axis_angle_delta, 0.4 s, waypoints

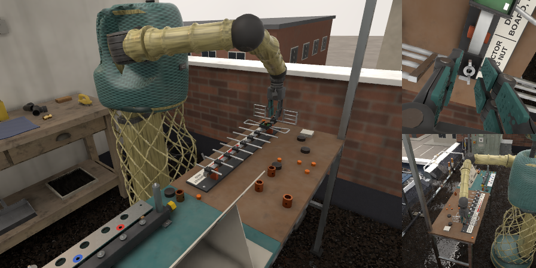R 602 255 109, 0 0 -100, -99 15 0, 29. Base. Camera 888 -1019 616, -46 77 -44, 87 49 -5

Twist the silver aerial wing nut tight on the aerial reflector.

position: 0.0 0.0 -0.7; rotation: 0.75 -0.18 -0.64 0.1
